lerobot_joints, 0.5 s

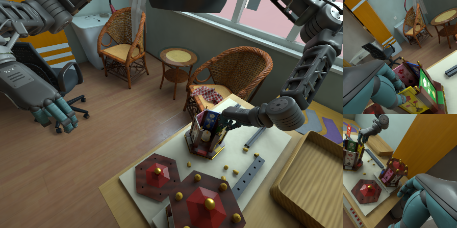R joints 35 49 -22 87 82 -80 -46, 571 -339 1146, 0 0 -100, 50 87 0, 63, tips 15 8 124, 23 86 125, 6 86 126, -10 40 66. L joints 66 39 -96 77 119 -75 -111, 445 168 973, -6 -7 -100, 73 68 -9, 0, tips 15 -39 124, 24 -52 126, 6 -53 125, -10 -42 56. Torso joints 553. Base. Camera 820 -97 1438, -68 7 -73, 3 100 7
{"right_j1.pos": 35.4, "right_j2.pos": 49.0, "right_j3.pos": -22.3, "right_j4.pos": 86.7, "right_j5.pos": 82.0, "right_j6.pos": -80.2, "right_j7.pos": -46.4, "right_grip.pos": 66, "right_thumb_x.pos": 15.2, "right_thumb_y.pos": 8.0, "right_thumb_z.pos": 124.1, "right_index_x.pos": 23.4, "right_index_y.pos": 85.6, "right_index_z.pos": 125.5, "right_middle_x.pos": 6.0, "right_middle_y.pos": 86.2, "right_middle_z.pos": 125.5, "right_ring_x.pos": -9.9, "right_ring_y.pos": 39.9, "right_ring_z.pos": 65.9, "left_j1.pos": 65.6, "left_j2.pos": 39.2, "left_j3.pos": -95.7, "left_j4.pos": 76.6, "left_j5.pos": 119.1, "left_j6.pos": -74.9, "left_j7.pos": -111.0, "left_grip.pos": 0, "left_thumb_x.pos": 14.7, "left_thumb_y.pos": -39.4, "left_thumb_z.pos": 124.1, "left_index_x.pos": 24.2, "left_index_y.pos": -51.6, "left_index_z.pos": 125.6, "left_middle_x.pos": 5.8, "left_middle_y.pos": -53.1, "left_middle_z.pos": 124.9, "left_ring_x.pos": -10.4, "left_ring_y.pos": -42.4, "left_ring_z.pos": 55.5, "t1.pos": 552.7, "forward.pos": 0.0, "left.pos": 0.0, "turn_left.pos": 0.0}

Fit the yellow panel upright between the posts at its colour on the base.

{"right_j1.pos": 35.5, "right_j2.pos": 49.0, "right_j3.pos": -22.3, "right_j4.pos": 86.6, "right_j5.pos": 82.0, "right_j6.pos": -80.2, "right_j7.pos": -46.4, "right_grip.pos": 65, "right_thumb_x.pos": 14.5, "right_thumb_y.pos": 8.2, "right_thumb_z.pos": 124.0, "right_index_x.pos": 23.3, "right_index_y.pos": 85.8, "right_index_z.pos": 125.5, "right_middle_x.pos": 5.9, "right_middle_y.pos": 86.0, "right_middle_z.pos": 125.5, "right_ring_x.pos": -9.9, "right_ring_y.pos": 39.9, "right_ring_z.pos": 66.0, "left_j1.pos": 64.1, "left_j2.pos": 36.4, "left_j3.pos": -97.6, "left_j4.pos": 72.1, "left_j5.pos": 119.2, "left_j6.pos": -73.3, "left_j7.pos": -114.2, "left_grip.pos": 0, "left_thumb_x.pos": 17.0, "left_thumb_y.pos": -55.8, "left_thumb_z.pos": 117.9, "left_index_x.pos": 21.5, "left_index_y.pos": -42.4, "left_index_z.pos": 121.9, "left_middle_x.pos": 5.4, "left_middle_y.pos": -46.0, "left_middle_z.pos": 121.5, "left_ring_x.pos": -10.4, "left_ring_y.pos": -43.5, "left_ring_z.pos": 55.5, "t1.pos": 552.5, "forward.pos": -0.1, "left.pos": -0.1, "turn_left.pos": 0.0}
